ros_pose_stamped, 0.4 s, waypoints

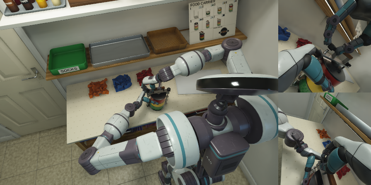R 530 148 1040, -1 0 -100, 71 71 -1, 19, tips 22 37 153, 34 76 154, 9 76 154. L 526 90 935, -12 -96 -26, -99 13 0, 116, tips 21 10 153, 29 -128 154, 6 -125 155. Base. Camera -160 389 2036, 56 -14 -81, -27 -96 -2
right_pose: {position: {x: 0.5299, y: 0.1481, z: 1.0397}, orientation: {x: -0.383, y: -0.924, z: 0.002, w: 0.002}}
right_gripper: {position: 0.0190}
right_thumb: {thumb_x: 0.0219, thumb_y: 0.0370, thumb_z: 0.1530}
right_index: {index_x: 0.0338, index_y: 0.0765, index_z: 0.1543}
right_middle: {middle_x: 0.0095, middle_y: 0.0763, middle_z: 0.1544}
left_pose: {position: {x: 0.5264, y: 0.0898, z: 0.9352}, orientation: {x: 0.524, y: -0.595, z: 0.403, w: 0.457}}
left_gripper: {position: 0.1161}
left_thumb: {thumb_x: 0.0212, thumb_y: 0.0104, thumb_z: 0.1528}
left_index: {index_x: 0.0295, index_y: -0.1275, index_z: 0.1543}
left_middle: {middle_x: 0.0061, middle_y: -0.1248, middle_z: 0.1547}
base: {forward: 0.0000, left: 0.0000, turn_left: 0.000}

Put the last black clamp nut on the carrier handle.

right_pose: {position: {x: 0.5305, y: 0.1471, z: 1.0309}, orientation: {x: -0.383, y: -0.924, z: 0.002, w: 0.002}}
right_gripper: {position: 0.0041}
right_thumb: {thumb_x: 0.0236, thumb_y: 0.0531, thumb_z: 0.1488}
right_index: {index_x: 0.0328, index_y: 0.0688, index_z: 0.1525}
right_middle: {middle_x: 0.0090, middle_y: 0.0685, middle_z: 0.1514}
left_pose: {position: {x: 0.5261, y: 0.0891, z: 0.9349}, orientation: {x: 0.523, y: -0.596, z: 0.402, w: 0.458}}
left_gripper: {position: 0.1014}
left_thumb: {thumb_x: 0.0206, thumb_y: -0.0153, thumb_z: 0.1567}
left_index: {index_x: 0.0291, index_y: -0.1164, index_z: 0.1574}
left_middle: {middle_x: 0.0061, middle_y: -0.1119, middle_z: 0.1556}
